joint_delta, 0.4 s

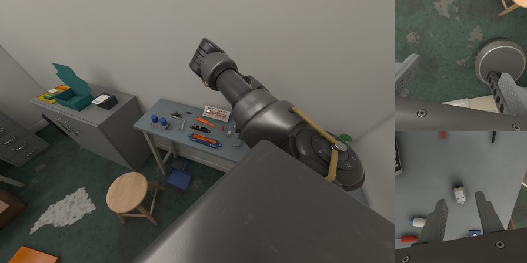R joints 98 14 120 125 59 -11 92, 288 -514 905, 0 0 -100, -70 72 0, 39. L joints -8 126 8 115 -71 31 125, 373 522 1172, 0 0 -100, 0 -100 0, 110. Torso joints 792. Base. Head -41 49. Camera 109 -52 1485, 50 -43 -75, -65 -76 0

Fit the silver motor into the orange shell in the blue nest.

R490498508491497494506500 L499500500499500500500500 B500500500 E501500
